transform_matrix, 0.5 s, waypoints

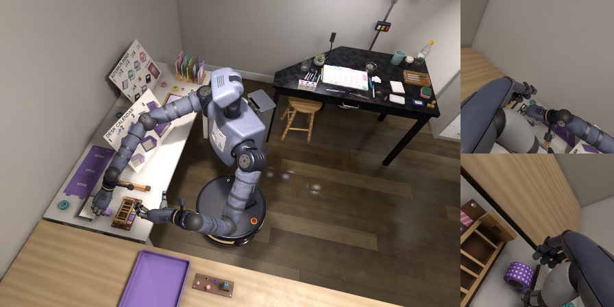R 747 -54 857, 22 -21 -95, 69 73 0, 48, tips 15 15 125, 21 78 126, 4 79 125, -12 79 122, -28 81 109. L 531 188 1184, 2 -95 -31, -100 -1 -4, 96, tips 15 12 123, 21 -106 124, 4 -106 125, -13 -107 122, -28 -104 102. Base. Camera 547 785 2264, -31 -49 -81, -87 49 4
right matrix: -0.692 0.686 0.224 0.747 0.652 0.727 -0.214 -0.054 -0.310 -0.002 -0.951 0.857; gripper: 0.048; thumb: 0.015 0.015 0.125; index: 0.021 0.078 0.126; middle: 0.004 0.079 0.125; ring: -0.012 0.079 0.122; little: -0.028 0.081 0.109
left matrix: -0.031 -0.999 0.025 0.531 -0.309 -0.014 -0.951 0.188 0.951 -0.037 -0.308 1.184; gripper: 0.096; thumb: 0.015 0.012 0.123; index: 0.021 -0.106 0.124; middle: 0.004 -0.106 0.125; ring: -0.013 -0.107 0.122; little: -0.028 -0.104 0.102
base: 0.000 0.000 0.000

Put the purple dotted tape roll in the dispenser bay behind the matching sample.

right matrix: -0.691 0.687 0.224 0.751 0.653 0.727 -0.214 -0.054 -0.310 -0.002 -0.951 0.829; little: -0.028 0.080 0.109
